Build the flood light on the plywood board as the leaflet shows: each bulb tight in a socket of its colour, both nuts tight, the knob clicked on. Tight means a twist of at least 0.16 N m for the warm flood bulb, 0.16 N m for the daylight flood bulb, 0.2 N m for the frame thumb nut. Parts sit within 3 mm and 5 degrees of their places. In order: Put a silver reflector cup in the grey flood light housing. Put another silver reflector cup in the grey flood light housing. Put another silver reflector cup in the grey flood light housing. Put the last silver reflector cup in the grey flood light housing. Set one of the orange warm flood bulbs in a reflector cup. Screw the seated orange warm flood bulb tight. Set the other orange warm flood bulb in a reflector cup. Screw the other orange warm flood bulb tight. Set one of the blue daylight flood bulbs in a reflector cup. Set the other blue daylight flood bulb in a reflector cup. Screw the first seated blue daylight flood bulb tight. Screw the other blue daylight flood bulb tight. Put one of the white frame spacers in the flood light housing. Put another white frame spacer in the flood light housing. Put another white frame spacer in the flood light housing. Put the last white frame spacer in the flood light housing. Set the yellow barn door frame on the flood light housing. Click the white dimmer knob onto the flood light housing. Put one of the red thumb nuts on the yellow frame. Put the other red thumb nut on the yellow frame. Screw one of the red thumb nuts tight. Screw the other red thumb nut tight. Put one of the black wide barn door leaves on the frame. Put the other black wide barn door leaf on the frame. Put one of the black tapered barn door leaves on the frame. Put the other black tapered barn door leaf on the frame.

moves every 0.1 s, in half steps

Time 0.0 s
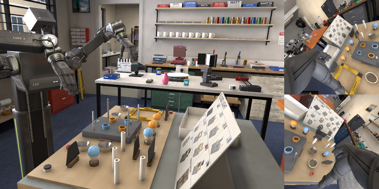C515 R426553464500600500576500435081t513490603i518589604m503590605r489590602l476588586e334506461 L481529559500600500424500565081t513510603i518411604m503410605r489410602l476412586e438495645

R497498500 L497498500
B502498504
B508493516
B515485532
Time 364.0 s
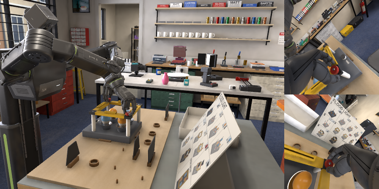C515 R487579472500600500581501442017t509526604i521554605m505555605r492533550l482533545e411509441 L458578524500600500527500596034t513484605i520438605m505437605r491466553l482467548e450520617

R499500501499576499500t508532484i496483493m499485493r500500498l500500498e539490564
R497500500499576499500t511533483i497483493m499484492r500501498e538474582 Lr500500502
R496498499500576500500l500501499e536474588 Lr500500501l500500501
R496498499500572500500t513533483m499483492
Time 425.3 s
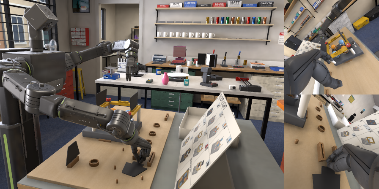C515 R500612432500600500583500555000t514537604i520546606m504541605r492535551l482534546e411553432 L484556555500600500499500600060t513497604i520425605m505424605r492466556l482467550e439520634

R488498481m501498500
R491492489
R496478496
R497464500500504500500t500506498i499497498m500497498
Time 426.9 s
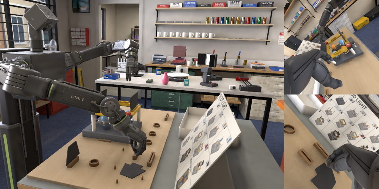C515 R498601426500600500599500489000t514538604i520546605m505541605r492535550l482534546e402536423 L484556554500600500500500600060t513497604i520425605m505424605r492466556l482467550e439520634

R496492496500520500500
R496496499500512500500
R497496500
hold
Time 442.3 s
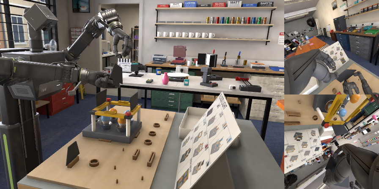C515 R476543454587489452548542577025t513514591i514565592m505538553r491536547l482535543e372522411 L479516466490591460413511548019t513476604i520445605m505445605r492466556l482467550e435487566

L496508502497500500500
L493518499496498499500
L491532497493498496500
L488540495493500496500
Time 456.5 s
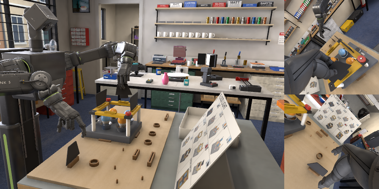C515 R438583428500600500596500473081t513490603i520589604m505589605r492534556l482532550e345539408 L478561518509599505529493596000t513468604i520456605m506458606r491464547l482465542e454520606

R499520501t500514501i500491501m500491500 L500500503493504502500t500490496i499504498
R497526503t500517501i500489501m500488500 L499502504490506502500m499506496
R499524504t500515500i500488500m500488500 L499502504489506503500t500491497m499506497
R499516504t500514500i500489499m500488500 L499502504487506505500m499505497
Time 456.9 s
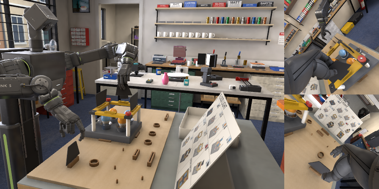C515 R438587429500600500596500473056t513508604i520576605m505576605r492534556l482532550e345539408 L478561518508600500532498595000t513468604i520456605m505458606r491464547l482465542e454522607

R499508501t500513500i500489500m500488500 L500502506487506505500
Rt500512500i500488500m500488500 L500502506486506503500t500492497
Rt500509500i500487500m500488500 L500504506486506503500i500503499m500504498
Rt500502500i500488500m500488500 L499504504486508503500
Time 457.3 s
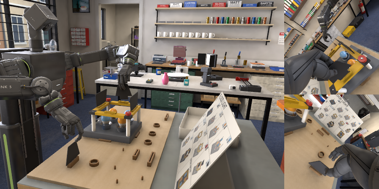C515 R438588428500600500596500473028t513521604i520561605m505561605r492534556l482532550e345539408 L478562518505600492535506594000t513468604i520456605m505457606r491464547l482465542e454525609

Rt500501500i500495500m500495500 L500504503486508503500
Rt500502500i500496500m500496500 L500502503489506503500
Rt500501500i500499500m500499500 L500502503492504503500m500505497l500500501
Rt500506499i500496499m500496499r500500498l500501499
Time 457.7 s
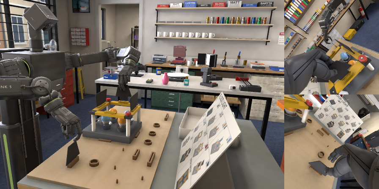C515 R438588428500600500596500473022t513522604i520556605m505556605r492534556l482533550e345539408 L478562518503599486538512592000t513468604i520456605m506457606r491464547l482465543e455528611

Rt500499500i501500500m500499500r500501500l501500500 L497500503497502500500
Rt500503499i500498499m500498499r500500499
Rt500499501i500500501m500501501r500500501l500500501
Rt500503500i500499500m500499500
Rt500506499i500498500m500497499r500500498l500500498
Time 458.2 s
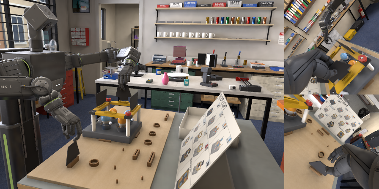C515 R438588428500600500596500473017t513525604i520554605m505555605r492534555l482533550e345539408 L478563518503599485538513591000t513468604i520456605m506457605r491464547l481465543e455529611

Rt500499500i500501500m500501500r500500501l501500500
Ri500501500m500501500
Rm500502501r500500501l500500501
hold
R497504503
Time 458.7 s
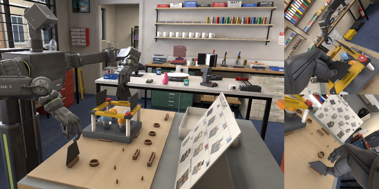C515 R438588428500600500596500473019t513524604i520555605m505555605r492534556l482533550e345539408 L478563518503599485539513591000t513468604i520456605m506457605r491464547l481465543e455529611

R497514503 L499500501501500499500
R499528504 L499504501503500497500
R500542503 L499506501
R499548501 L496508502
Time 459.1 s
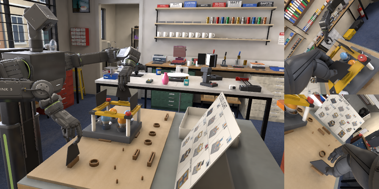C515 R438592429500600500596500473019t513523604i520555605m505555605r492534555l482533550e345540407 L478563518504599486539512592000t513468604i520456605m506457605r491464547l481465543e455529611

R499544501 L493506504
R497532503 L492504506
R497520503 L496504504502500504500
R499510501 L501504501503500508500
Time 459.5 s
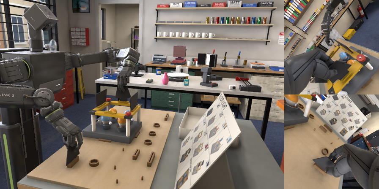C515 R438599429500600500596500473019t513523604i520555605m505555605r492534555l482533550e346540407 L478564519504599486539511592000t513468604i520456605m506457605r491464547l481465543e455529611

L506506500503500511500
L507506498503500511500
L506504500503500511500
R497498503 L503502500
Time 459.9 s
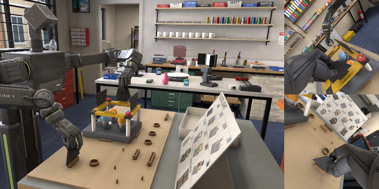C515 R439599428500600500596500473019t513523604i520555605m505555605r492534555l482533550e347540407 L479565518497599488538512592000t513468604i520456605m506457605r491464547l481465543e456530608

L501500501502500504500
hold
hold
hold
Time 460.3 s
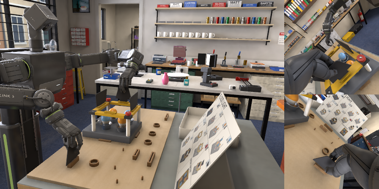C515 R438599429500600500596500473019t513523604i520555605m505555605r492534555l482533550e346540407 L479566518495599489538512592000t513468604i520456605m506457605r491464547l481465543e456531608

hold
Rt500502500i500498500m500497500 L497504503t500491497i499504499m499506497e501496496
Rt500505500i500496500m500495500 L497510503t501488496i498505498m499508496
Rm500495500 L499514501i498506498
Rt500504500i500496500m500495500 L499514501t501487496
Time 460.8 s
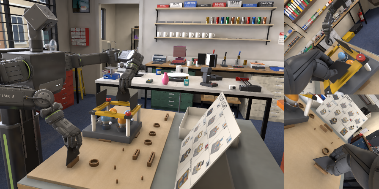C515 R438599429500600500596500473011t513528604i520552605m505550605r492534555l482533550e346541407 L479567518495599489538512592000t514468604i520456605m507458605r491464547l481465543e456531608

Rt500504500i500496500m500495500 Lm498508496
Rt500504500i500496500m500495500 L497504503t500487495
Rt500504500i500495500m500495500 L497502503l500500499
Rt500504500i500495500m500495500
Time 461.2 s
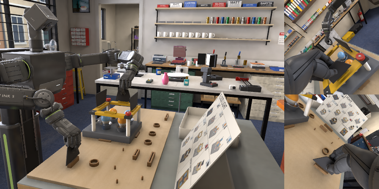C515 R438599429500600500596500473002t513531604i520547605m505545606r492534555l482533550e346541407 L479568518495599489538512592000t514468604i520456605m507458606r491464547l481465543e456531608

Rt500504500i500495500m500498500
Rt500502500i500499500m500498499
Rt500507497i499498498m499496497r500500499l500500499
Rt501512495i498496497m499493496r500500497l501500498
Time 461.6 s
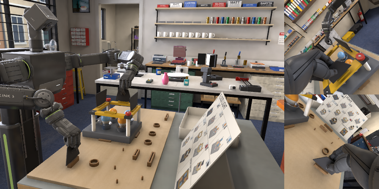C515 R438599429500600500596500473000t513532605i520545605m505544606r492534555l482533549e346541407 L479568518495599489538512592000t514468604i520456605m507458606r491464547l481465542e456531608

R499494501t501514494i498495497 Lt500494498i500503499m499504498
R499486501i499495498m500493496l501500498 L497500503500498500500t501500500i500501500m500501500
R499476501t501512495r500500498l501500498 Lt500501500i500499500m500499500
R497466503r500500498 Lt500501500i500498500m500498500
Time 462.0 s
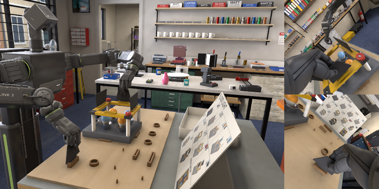C515 R438597428500600500596500473000t513533604i520545605m506544605r492534552l483533547e346540407 L479568518495599489537512592001t514470604i520455606m507457606r491464547l481465542e456531608

R505452513499492499500r500500498l500500498 Lt500502500i500497500m500497500
R515436531499474499500 Lt500502500i500497500m500497500
R527426553499454499500t501512496r500500498l500500498 Lt499508500i500491500m500488499r500502502l501501503
R538426571497436500500e547468497 L500498503t499513500i500486500m499484499r500502503
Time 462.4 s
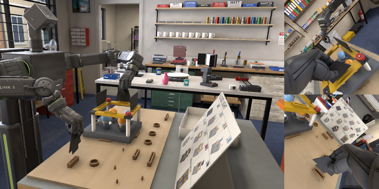C515 R440589432500600499599500485000t513533604i520545605m506544605r492533550l482533545e347539407 L479568518495599489537512592008t514472604i520451606m507452606r491464547l481465543e456531608

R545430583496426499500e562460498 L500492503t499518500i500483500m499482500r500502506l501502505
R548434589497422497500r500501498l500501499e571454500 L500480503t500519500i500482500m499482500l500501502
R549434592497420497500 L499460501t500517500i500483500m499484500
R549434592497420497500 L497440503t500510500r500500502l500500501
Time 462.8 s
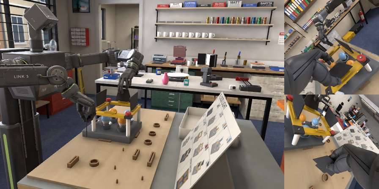C515 R448578446501600497596499528000t513533604i520545605m506544605r492534548l482534544e358532407 L479566518495599489537512592050t513493605i520430606m506430605r491466553l482467547e456530608

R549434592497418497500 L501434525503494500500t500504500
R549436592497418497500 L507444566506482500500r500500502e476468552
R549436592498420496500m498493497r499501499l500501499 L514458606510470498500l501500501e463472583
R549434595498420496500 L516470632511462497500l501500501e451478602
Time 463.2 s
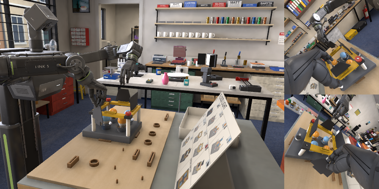C515 R457566462504600496569500572000t513536603i520543604m505542604r492535547l482534543e373525410 L481556529497600492527508596060t513497605i520424606m505425605r491466555l482467548e452525614

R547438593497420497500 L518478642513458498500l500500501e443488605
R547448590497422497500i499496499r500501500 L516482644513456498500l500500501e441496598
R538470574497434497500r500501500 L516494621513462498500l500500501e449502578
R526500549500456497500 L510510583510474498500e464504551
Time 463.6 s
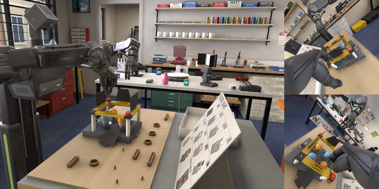C515 R465558477507600497534501594000t513537603i520543605m504541604r492536547l482535543e391521418 L483554551500600498503502600060t513497605i520424606m505425605r491466555l482467549e443524631

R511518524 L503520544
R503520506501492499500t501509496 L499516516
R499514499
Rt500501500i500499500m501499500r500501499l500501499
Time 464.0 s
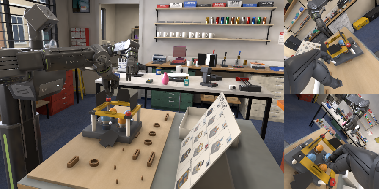C515 R466561478508600498528500596000t513537603i520543605m504541604r491536547l482535543e394522420 L484556555500600500500500600060t513497605i520424606m505425605r491466555l482467549e440525635

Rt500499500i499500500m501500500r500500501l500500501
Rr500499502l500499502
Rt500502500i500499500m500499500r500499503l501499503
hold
